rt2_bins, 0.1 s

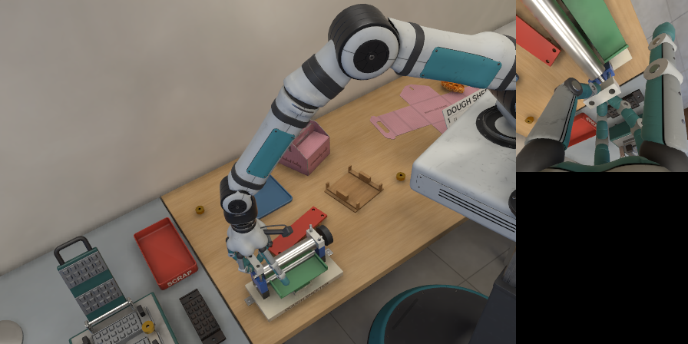R 422 469 918, -1 0 -100, 22 98 0, 18, tips 0 -17 146, 100 -33 140, 10 14 146, -10 14 146, -89 -29 145. Base. Camera -137 824 1846, 58 -44 -69, -69 -71 -13

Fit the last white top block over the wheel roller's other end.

0 128 127 124 128 128 128 251 128 128 128 128 128 128 128 128 128 128 128 128 128 128 128 128 128 128
